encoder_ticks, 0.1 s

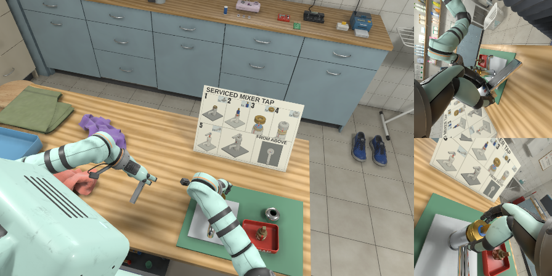R joints 30 24 -34 106 45 -127 115, 476 -168 137, 1 -1 -100, 86 -51 1, 56, tips 12 5 105, 18 73 106, 2 74 105. L joints 44 46 -44 112 94 -71 -33, 432 70 211, 41 -10 -91, 24 97 0, 21, tips 13 -20 105, 18 -53 106, 3 -54 105. Torso joints 355. Base. Camera -51 -203 1001, 67 11 -74, 23 -97 6
2391,2315,1656,3252,2563,601,3356,56,12,5,105,18,73,106,2,74,105,2550,2567,1546,3323,3122,1238,1671,21,13,-20,105,18,-53,106,3,-54,105,355,0,0,2048

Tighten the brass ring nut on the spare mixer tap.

2409,2477,1596,3304,2609,911,3036,57,12,4,104,18,74,106,2,75,105,2550,2568,1546,3323,3123,1237,1671,6,15,-41,98,17,-38,100,3,-48,103,355,0,0,2048
